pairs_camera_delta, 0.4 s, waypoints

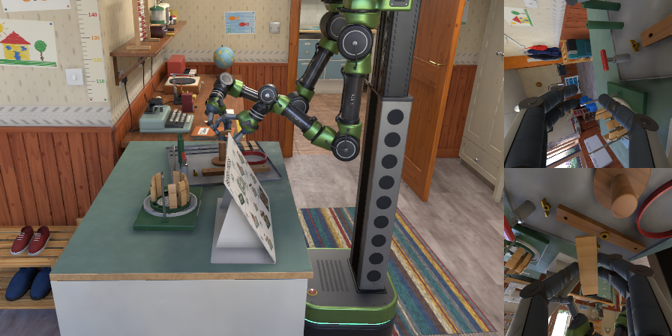R -128 -149 1917, 22 96 -15, 74 -6 67, 20, tips 0 -18 144, 12 18 146, -12 18 146. L -123 -139 1748, -93 30 22, 34 93 17, 30, tips 0 24 145, 12 -23 147, -12 -23 147. Base. Camera 790, 2 -92 -39

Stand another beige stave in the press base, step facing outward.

R: position x=-10 y=+45 z=-43 rotation rx=-9.2 ry=-6.4 rz=-4.3 grip=-15 thumb thumb_x=+0 thumb_y=+24 thumb_z=-11 index index_x=+0 index_y=-21 index_z=-9 middle middle_x=+0 middle_y=-22 middle_z=-9 | L: position x=+44 y=+19 z=+74 rotation rx=-18.4 ry=+19.4 rz=+3.5 grip=+1 index index_x=+0 index_y=+0 index_z=+0 middle middle_x=+0 middle_y=-1 middle_z=+0
